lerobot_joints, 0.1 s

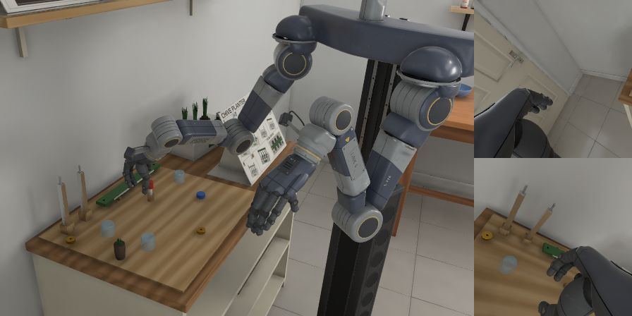R joints 36 33 -46 83 -14 -102 79, 514 -352 169, 0 -1 -100, 24 -97 1, 40, tips 15 19 124, 24 74 126, 6 74 125, -10 40 66, -21 39 59. L joints -13 26 1 126 -8 -115 6, 428 145 324, 0 0 -100, -100 0 0, 96, tips 15 12 123, 21 -106 124, 4 -106 125, -13 -107 122, -28 -104 102. Torso joints 776. Base. Camera 959 704 835, -54 -71 -45, -81 58 5
{"right_j1.pos": 35.7, "right_j2.pos": 33.0, "right_j3.pos": -45.8, "right_j4.pos": 83.0, "right_j5.pos": -14.5, "right_j6.pos": -101.6, "right_j7.pos": 78.6, "right_grip.pos": 42, "right_thumb_x.pos": 14.8, "right_thumb_y.pos": 19.3, "right_thumb_z.pos": 124.4, "right_index_x.pos": 23.9, "right_index_y.pos": 74.4, "right_index_z.pos": 125.8, "right_middle_x.pos": 6.2, "right_middle_y.pos": 74.0, "right_middle_z.pos": 125.5, "right_ring_x.pos": -9.8, "right_ring_y.pos": 40.1, "right_ring_z.pos": 65.7, "right_little_x.pos": -21.4, "right_little_y.pos": 39.2, "right_little_z.pos": 59.0, "left_j1.pos": -13.2, "left_j2.pos": 26.2, "left_j3.pos": 1.3, "left_j4.pos": 125.9, "left_j5.pos": -8.5, "left_j6.pos": -115.4, "left_j7.pos": 5.6, "left_grip.pos": 100, "left_thumb_x.pos": 15.0, "left_thumb_y.pos": 12.0, "left_thumb_z.pos": 123.1, "left_index_x.pos": 21.1, "left_index_y.pos": -105.7, "left_index_z.pos": 124.2, "left_middle_x.pos": 4.0, "left_middle_y.pos": -106.2, "left_middle_z.pos": 125.3, "left_ring_x.pos": -12.6, "left_ring_y.pos": -106.9, "left_ring_z.pos": 121.5, "left_little_x.pos": -28.2, "left_little_y.pos": -104.4, "left_little_z.pos": 102.2, "t1.pos": 775.6, "forward.pos": 0.0, "left.pos": 0.0, "turn_left.pos": 0.0}

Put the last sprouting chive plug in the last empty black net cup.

{"right_j1.pos": 29.3, "right_j2.pos": 36.9, "right_j3.pos": -46.0, "right_j4.pos": 75.2, "right_j5.pos": -11.2, "right_j6.pos": -96.4, "right_j7.pos": 80.1, "right_grip.pos": 42, "right_thumb_x.pos": 14.8, "right_thumb_y.pos": 19.9, "right_thumb_z.pos": 124.5, "right_index_x.pos": 23.9, "right_index_y.pos": 74.4, "right_index_z.pos": 125.8, "right_middle_x.pos": 6.2, "right_middle_y.pos": 74.1, "right_middle_z.pos": 125.5, "right_ring_x.pos": -9.9, "right_ring_y.pos": 40.0, "right_ring_z.pos": 65.7, "right_little_x.pos": -21.6, "right_little_y.pos": 39.4, "right_little_z.pos": 58.7, "left_j1.pos": -13.1, "left_j2.pos": 26.3, "left_j3.pos": 1.4, "left_j4.pos": 125.9, "left_j5.pos": -8.5, "left_j6.pos": -115.5, "left_j7.pos": 5.5, "left_grip.pos": 100, "left_thumb_x.pos": 15.0, "left_thumb_y.pos": 12.0, "left_thumb_z.pos": 123.1, "left_index_x.pos": 21.1, "left_index_y.pos": -105.7, "left_index_z.pos": 124.2, "left_middle_x.pos": 4.0, "left_middle_y.pos": -106.2, "left_middle_z.pos": 125.3, "left_ring_x.pos": -12.6, "left_ring_y.pos": -106.9, "left_ring_z.pos": 121.5, "left_little_x.pos": -28.2, "left_little_y.pos": -104.4, "left_little_z.pos": 102.2, "t1.pos": 775.3, "forward.pos": 0.0, "left.pos": 0.0, "turn_left.pos": 0.0}
